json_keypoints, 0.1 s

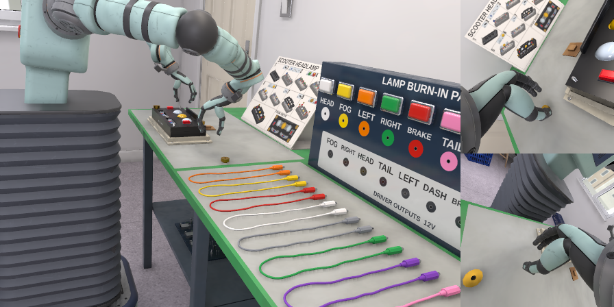R 423 -214 74, 1 1 -100, -71 70 0, 39, tips 12 14 104, 18 65 105, 3 65 105. L 473 237 75, 0 0 -100, -92 38 0, 38, tips 13 -14 104, 18 -65 105, 3 -64 105. Base. Camera 14 -1279 381, 39 87 -31, 92 -39 7
{"right": {"points": [422.4, -215.3, 194.2, 444.0, -234.4, 74.1, 402.1, -193.4, 74.3], "thumb": [12.4, 13.9, 104.4], "index": [17.9, 64.9, 105.5], "middle": [3.0, 65.3, 105.4]}, "left": {"points": [473.3, 237.7, 195.2, 446.4, 248.3, 75.2, 499.7, 226.1, 75.2], "thumb": [13.0, -14.1, 104.0], "index": [18.1, -64.6, 105.5], "middle": [3.0, -64.4, 105.2]}, "base": [0.0, 0.0, 0.000]}

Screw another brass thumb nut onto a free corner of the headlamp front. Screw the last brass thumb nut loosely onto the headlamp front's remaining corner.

{"right": {"points": [434.5, -265.0, 181.3, 460.9, -278.0, 61.3, 408.2, -252.1, 61.3], "index": [17.8, 64.9, 105.6], "middle": [3.3, 65.9, 105.7]}, "left": {"points": [491.4, 255.6, 183.1, 462.2, 258.2, 63.2, 519.9, 252.7, 63.0], "thumb": [13.1, -13.9, 104.0], "index": [18.1, -64.5, 105.1], "middle": [3.0, -64.5, 105.1]}, "base": [0.0, 0.1, 0.000]}
